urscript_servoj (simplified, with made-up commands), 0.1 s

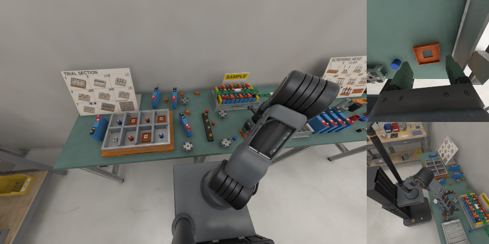R joints 43 33 113 0 34 -55, 365 -289 60, 0 0 -100, 20 -98 0, 72. Torso joints 522. Base. Head -5 56. Camera 11 160 718, 56 -5 -83, -9 -100 0
servoj([0.7583, 0.5827, 1.9700, 0.0025, 0.5857, -0.9591])
rq_move(60)
set_torso([0.522])
set_base([0.000, 0.000, 0.0000])
set_head([-0.0877, 0.9719])

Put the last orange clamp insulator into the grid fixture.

servoj([0.7562, 0.5960, 1.9659, -0.0017, 0.5735, -0.9552])
set_head([-0.0890, 0.9702])
